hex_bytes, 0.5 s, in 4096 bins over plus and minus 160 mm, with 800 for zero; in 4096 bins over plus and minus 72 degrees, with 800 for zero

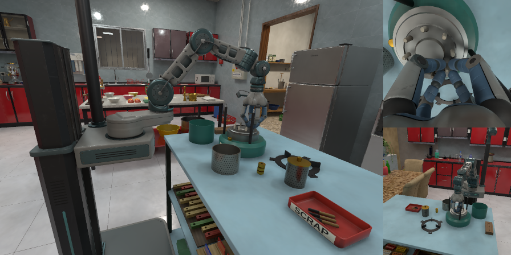R 306 238 860, 0 100 0, 100 0 -4, 14, tips 0 -17 157, 17 0 157, 0 17 157, -17 0 158. Base. Camera 374, 1 29 96, 100 -2 0

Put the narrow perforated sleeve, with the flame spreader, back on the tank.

7CB8035F7800800800E8F800800800800800800800800800800800800800800800
